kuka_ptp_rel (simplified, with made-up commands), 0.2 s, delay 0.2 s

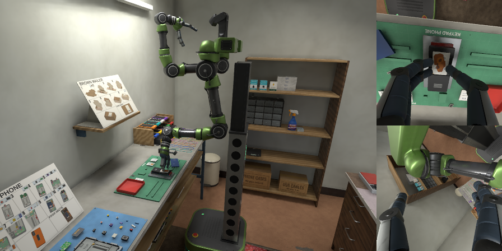R joints -34 80 95 7 101 -3, 306 -111 1761, -57 -42 -71, 50 51 -70, 126, tips 0 -75 146, 12 74 147, -12 74 147. L joints 3 -20 107 -40 -86 -91, 340 300 922, 0 0 -100, 0 100 0, 24, tips 0 21 145, 12 -20 146, -12 -20 146. Torso joints 823. Base. Camera -202 1627 1694, 26 -91 -31, -96 -28 2

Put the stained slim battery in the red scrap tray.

L: PTP_REL {A1 0.05, A2 0.06, A3 -0.27, A4 -0.01, A5 0.19, A6 0.09}
